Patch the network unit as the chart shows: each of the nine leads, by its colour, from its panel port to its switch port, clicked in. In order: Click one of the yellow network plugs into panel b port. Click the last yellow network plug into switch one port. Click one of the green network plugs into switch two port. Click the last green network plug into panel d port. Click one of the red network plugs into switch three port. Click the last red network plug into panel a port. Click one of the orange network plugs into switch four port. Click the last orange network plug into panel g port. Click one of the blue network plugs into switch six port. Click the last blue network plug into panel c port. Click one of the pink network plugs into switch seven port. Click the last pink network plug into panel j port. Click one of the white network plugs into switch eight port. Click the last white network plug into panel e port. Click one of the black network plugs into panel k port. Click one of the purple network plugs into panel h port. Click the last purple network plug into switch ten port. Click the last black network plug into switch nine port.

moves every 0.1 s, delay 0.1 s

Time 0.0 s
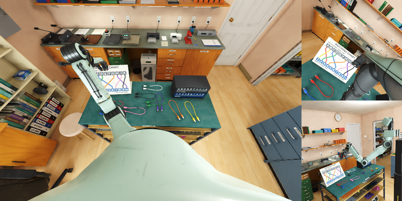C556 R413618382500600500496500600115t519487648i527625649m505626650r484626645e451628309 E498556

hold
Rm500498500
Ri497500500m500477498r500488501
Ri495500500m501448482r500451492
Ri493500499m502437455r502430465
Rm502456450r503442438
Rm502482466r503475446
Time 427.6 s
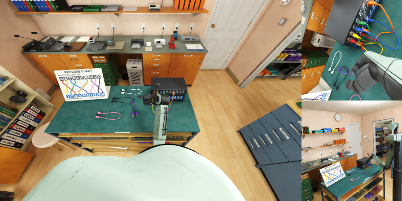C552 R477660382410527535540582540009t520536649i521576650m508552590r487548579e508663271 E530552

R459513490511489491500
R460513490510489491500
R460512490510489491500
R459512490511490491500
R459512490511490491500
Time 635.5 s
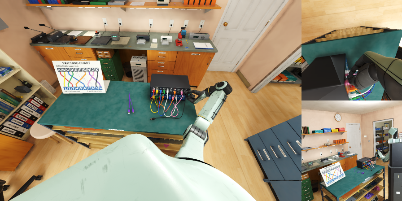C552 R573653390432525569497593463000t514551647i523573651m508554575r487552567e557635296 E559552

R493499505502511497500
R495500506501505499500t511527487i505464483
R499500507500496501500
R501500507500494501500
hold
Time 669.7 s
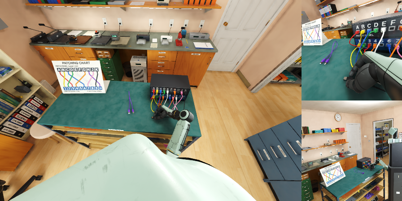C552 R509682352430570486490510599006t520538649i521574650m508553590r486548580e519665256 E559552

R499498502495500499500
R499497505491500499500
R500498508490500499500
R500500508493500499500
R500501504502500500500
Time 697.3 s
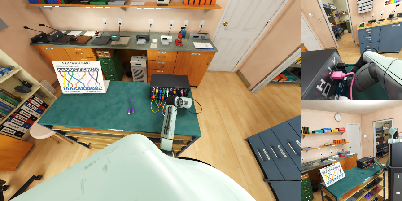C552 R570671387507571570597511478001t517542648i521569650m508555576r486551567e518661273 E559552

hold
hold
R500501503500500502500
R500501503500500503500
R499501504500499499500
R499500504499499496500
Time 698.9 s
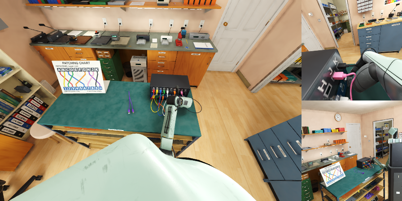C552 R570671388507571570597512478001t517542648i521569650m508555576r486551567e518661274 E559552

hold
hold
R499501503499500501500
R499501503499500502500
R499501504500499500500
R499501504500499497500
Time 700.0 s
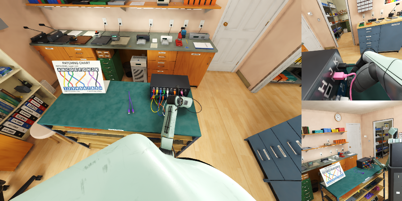C552 R571671388507571570597512477001t517542648i521569650m508555576r486551567e518661274 E559552

R499501504500500502500
hold
hold
hold
R499501503500501501500
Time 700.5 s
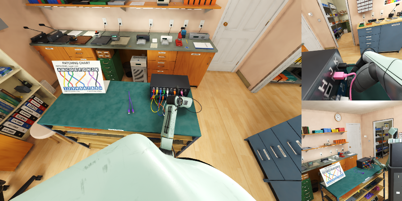C552 R570671388507571570597512478000t517542648i521569650m508555576r486551567e518661274 E559552

R499501503500503501500
R499501504499503500500
R499500504499503499500
R499501503500502498500
R500502503500500498500
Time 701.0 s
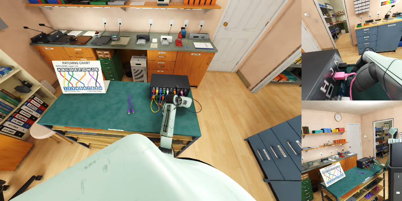C552 R570671389511571569595512473000t517542648i521569650m508555576r486551567e518660276 E559552

R500503503
R500503503500500502500
hold
R499501503500500502500
R499501503499500501500
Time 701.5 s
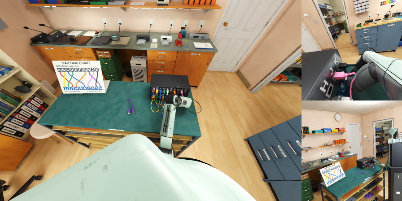C552 R570671389510571570595513473000t517542648i521569650m508555576r486551567e518660276 E559552

R500501503499500499500
hold
R500502503
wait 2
R500501502
R500501500
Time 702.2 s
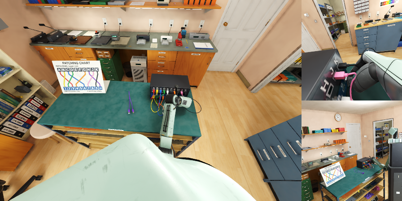C552 R570671389511571569595512473000t517542648i521569650m508555576r486551567e518660276 E559552

hold
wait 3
Rt503511497i502488496m500499500r500500501
Rt503505499i501495498m500498504r500499504
Rt502496500i499504499m500496507r500497508
Rt502492501i499509500m499499511r500499507
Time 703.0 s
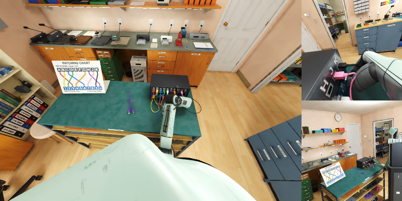C552 R570671388511571569595512473001t518542648i522570650m508553578r486550570e518660275 E559552

R500501501500500500500t502491500i499509500r500499507
Rt501493500i499508500m500501505r500499505
Rt501495500m500500503r500499504
Ri499500500m500500502
Ri500498500
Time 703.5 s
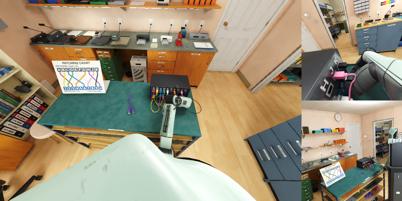C552 R570672388511571569595512473016t520531649i520581650m508552589r486548579e517660275 E559552

R500500500t500500501
Rt500501500i500499500
Rt500502500
R501500500500500501500
R501500500500500505500t500502499
R502500500501500509500
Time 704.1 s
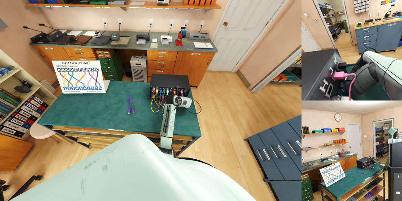C552 R570672388510571569595514473014t520532649i520579650m508552590r486548580e518660275 E559552

R502500500501500512500t500501500
R503500499501500514500
R504500499501500517500
R504500499501500518500t500501500
R504500499501500518500
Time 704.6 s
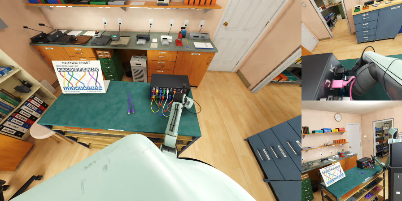C552 R571672388491570571588539473013t519533649i520579650m508552590r486548580e522659277 E559552

R504500499501499519500
R504500499502499519500
R504501498502500519500
R504501498501500519500t501500500
R504501499501499519500
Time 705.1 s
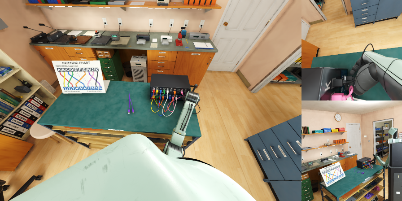C552 R571672387469560574570567475013t519534648i520579650m508552590r486548580e530656280 E559552

R503501499502499518500t502500500
R503501499502500518500
R503502498501500519500
R504503498501500519500
R504503499502500519500
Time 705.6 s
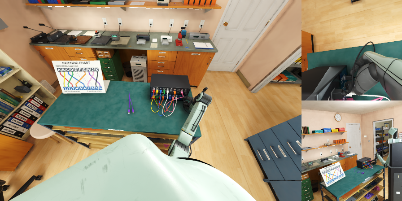C552 R571672387451544575543587478013t520533648i520579650m508552590r486548580e538654281 E559552

R502503499502499519500
R502503499501499518500t501501501
R502502499501500517500
R501502499502500516500
R501502499501500513500
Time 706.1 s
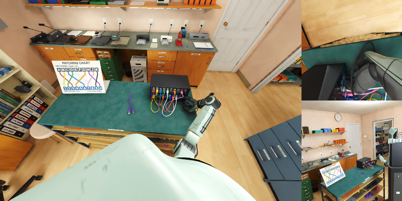C552 R572673387439522576512597481012t520534649i520579650m508552590r486548580e545651282 E559552

R501502499501500510500
R501501499501500507500t499499499
hold
R500500500
hold
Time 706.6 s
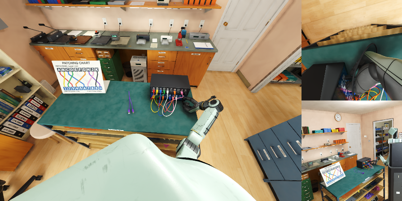C552 R572673386437512577498598483013t520534649i520579650m508552590r486548580e549649282 E559552

hold
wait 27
R500501501t500502500i500498500
R500501503t500504500i500496500
Rt500501500i500499500
Rt501505499i501495499m500500498r500500498
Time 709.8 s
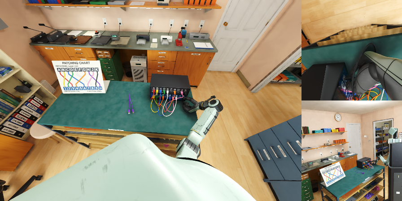C552 R572673387437513577498598483010t520535648i521578650m508552590r486548580e549649282 E559552

Rt500501500i500498500m500501500r501500500
Rt500502499i500497499r500500499
Rt500498501i500501501m500500501r500500501
Rt500501500i500499500
Rt500505499i501494499m500500498r500500498
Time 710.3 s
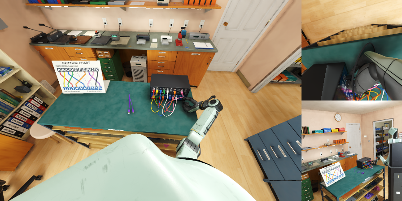C552 R572673387437513577498598482007t520538648i521574650m508553589r487548579e549649282 E559552

Rt501512497i502488497m500499496r500500496
Rt500501501i500502501m500500501r500500501
R500500500t499496501i499503501m500500502
Rt500504499i500494498m500500501r500500501
Rt501514496i502484495m500500496r500500496
